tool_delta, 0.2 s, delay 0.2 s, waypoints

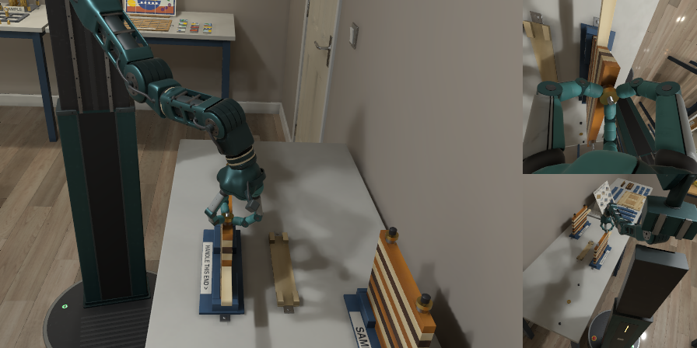R -39 641 899, -25 97 6, -94 -26 22, 22, tips 0 -20 135, 17 10 135, -16 9 136. Base. Camera 864, 3 50 87, 100 -6 0

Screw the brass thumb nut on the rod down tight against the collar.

R499500500500489539486t500503499i495496497m506495496 B500500500
